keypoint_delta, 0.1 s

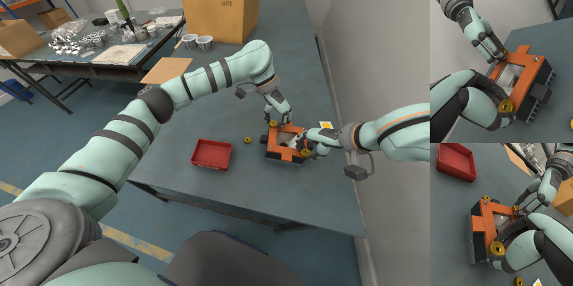R 221 380 206, 1 100 -2, -49 2 87, 20, tips 13 24 104, 17 56 105, 3 56 104. L 155 378 323, -1 100 1, -80 -1 60, 20, tips 13 -23 104, 18 -56 105, 3 -56 104. Base. Camera 464, -9 82 56, 99 11 0

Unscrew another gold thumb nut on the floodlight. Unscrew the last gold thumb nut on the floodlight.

R501499500500501522498500481t501518494i500488497m500495499 L500499500509501481494501518t502481494i499511496m500505498 B500500500
